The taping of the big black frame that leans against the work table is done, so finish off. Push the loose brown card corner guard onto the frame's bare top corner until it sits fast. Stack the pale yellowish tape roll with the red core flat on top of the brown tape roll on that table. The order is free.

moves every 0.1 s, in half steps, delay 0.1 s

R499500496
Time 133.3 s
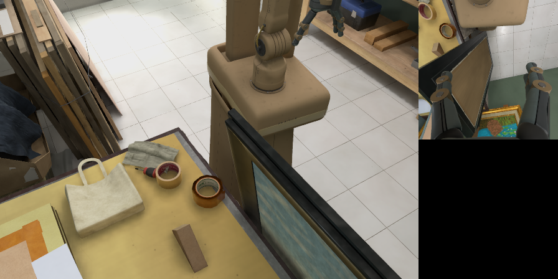C547 R564624450500600500593500537106t500437622i510562623m490562623e543596489

R488506496500504498500t500506500i500494500m500494500
R472516498498510498500t500512500i500489500m500489500
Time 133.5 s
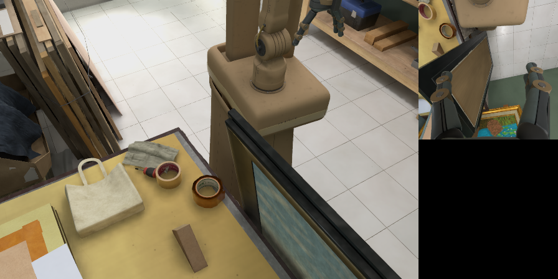C547 R563624450500600500593500537106t500437622i510562623m490562623e543596489

R452530499499518496500i500489500m500489500
R434544498497526491500t500507500i500496500m500496500
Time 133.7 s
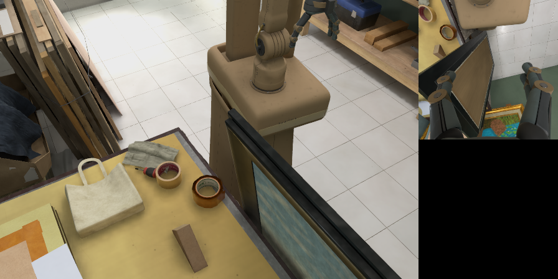C547 R560626450501600499595499532095t500445623i510554624m490554624e542596492

R421552498495532491500t500508502i500494501m500494501
R415556499495534491500t500497500i500499500m500499500
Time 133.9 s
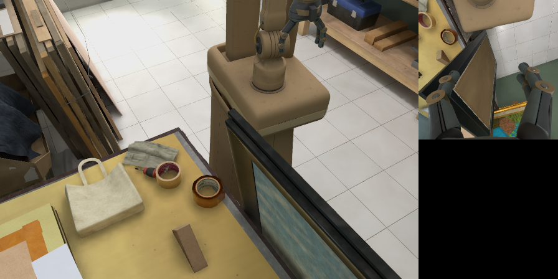C547 R552632450505600497598495521089t500449623i510552624m490552624e541597498

R413558499495534491500t500499499i500497499m500497499
R411558498495534491500t500500498
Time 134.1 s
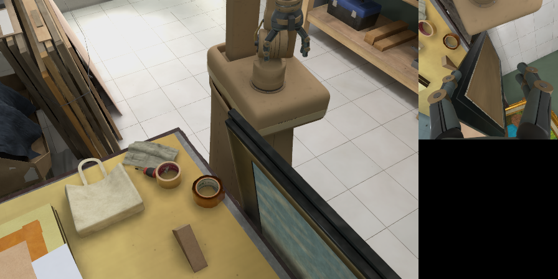C547 R543638450509599495599491508086t500449624i510549624m490549624e544598502

R411558498497534491500t500506500i500496500m500496500
R411558498497534491500t500523500i500484501m500484501
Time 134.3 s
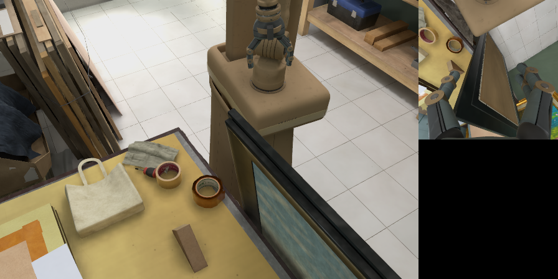C547 R533645450513599491599487496084t500449622i510548623m490548623e548598502

R411558500497536493500t500504501i500496501m500496501
R411558500497536493500t500496499i500504499m500504499
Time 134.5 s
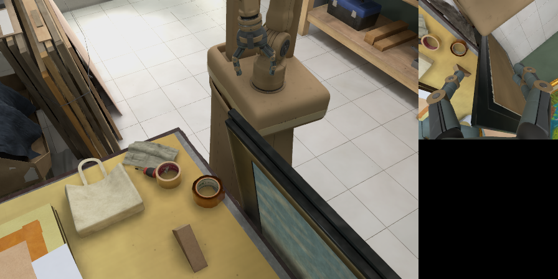C547 R524651450516598488597483483066t500460623i510541624m490541624e550597498

R411558498495534491500t500489499
R411558498495534493500i500506499m500506499
